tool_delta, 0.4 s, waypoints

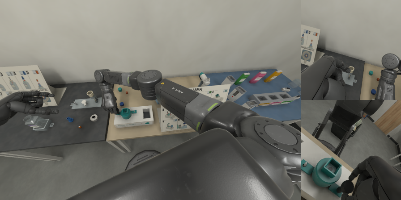R -218 562 323, 0 100 0, 18 0 -98, 18, tips 15 24 124, 15 70 126, 7 44 74, -10 40 66, -21 39 60. L -377 321 214, 57 70 43, 61 0 -79, 54, tips 16 0 125, 15 -93 126, 6 -44 74, -10 -40 66, -22 -39 59. Base. Head -23 54. Camera 690, 0 81 58, 100 0 0

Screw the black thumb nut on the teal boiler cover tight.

R501500500501500503492t500504500i500493500m500500500r500500500l499500499 L501500500500500500501t500500500i500500500m500500500r500500499l500500500 B500500500 E500500
